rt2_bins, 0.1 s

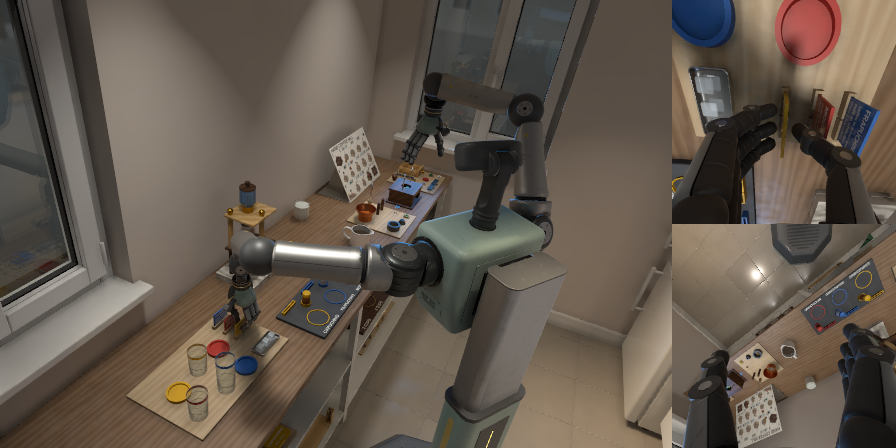R 525 -193 562, 0 0 -100, 0 100 0, 126, tips 0 -75 145, 23 74 147, 0 74 147, -23 74 147. L 507 491 66, -1 0 -100, 84 55 -1, 17, tips 0 18 145, 23 -16 147, 0 -16 147, -23 -16 146. Base. Camera -645 906 1198, 72 -47 -52, -50 -86 9

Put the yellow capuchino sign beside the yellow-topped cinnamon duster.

0 128 128 128 128 128 128 0 128 128 128 128 128 128 128 128 128 128 128 128 128 128 128 128 128 128 228 128 126 128 128 130 128 128 130 128 128 128 128 128 128 128
